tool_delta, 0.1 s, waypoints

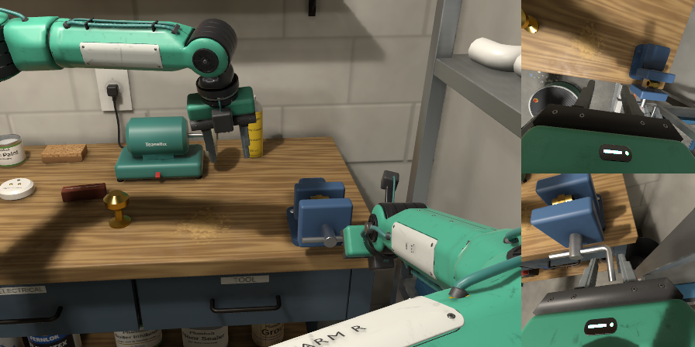R 183 528 718, -6 70 71, 100 1 8, 40. L -58 378 812, 9 97 24, 99 -11 7, 50. Camera 597, 0 46 89, 100 0 0

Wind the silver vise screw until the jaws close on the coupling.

R497504500500500500469 L501499500500501500500
